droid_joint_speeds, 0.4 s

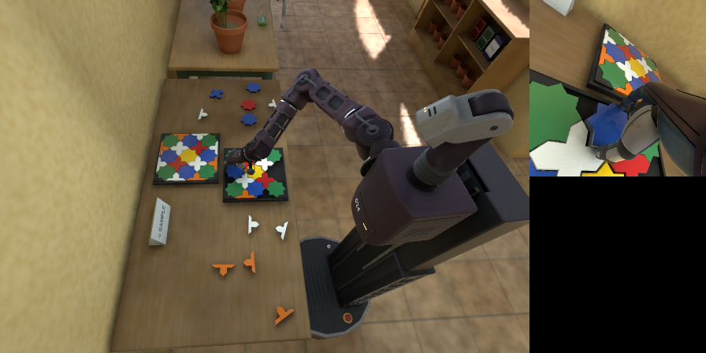R joints 63 74 -104 108 21 -51 98, 432 -364 38, 0 0 -100, 89 -45 0, 39, tips 13 4 104, 12 74 105, 6 37 53, -8 36 47, -18 35 42. Torso joints 738. Base. Camera 455 254 979, -12 -52 -85, -99 14 6

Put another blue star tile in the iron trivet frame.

[-0.01, 0.00, 0.00, 0.00, -0.01, 0.01, 0.00, 0.41, 0.000, -0.018, 0.000, -0.001, 0.018, 0.000, 0.000, 0.002, 0.011, 0.000, -0.003, 0.008, -0.001, -0.002, 0.003, 0.000, 0.000, 0.000, 0.000]
